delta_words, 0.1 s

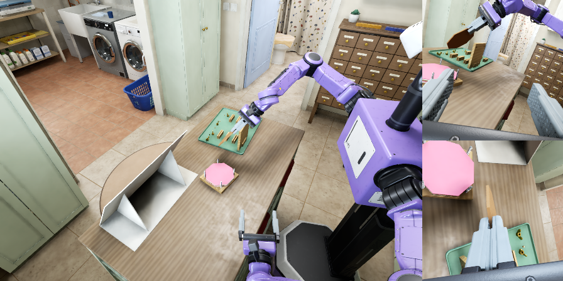R 104 676 815, -64 76 -10, -72 -55 44, 3. L 154 705 403, 11 -6 99, 98 -13 -12, 94. Base. Camera 868, 0 67 74, 100 1 0

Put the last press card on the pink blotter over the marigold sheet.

R left 8 down 21 near 44 tipaway 6 cw 2 tipleft 9 close 3 L right 0 B500500500
